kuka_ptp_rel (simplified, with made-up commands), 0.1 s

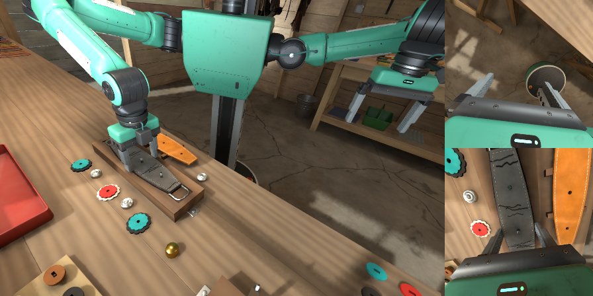R joints 107 26 -115 99 -77 70 0, 578 -91 50, 0 0 -100, -92 38 0, 70. L joints 6 106 8 118 110 -94 29, 414 474 216, 0 0 -100, 0 -100 0, 110. Torso joints 570. Base. Camera 938 207 430, -78 -16 -60, -27 96 8

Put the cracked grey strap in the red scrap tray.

R: PTP_REL {A1 0.01, A2 -0.12, A3 -0.01, A4 -0.09, A5 0.04, A6 0.13, A7 0.01}
R: GRIP(64.1)
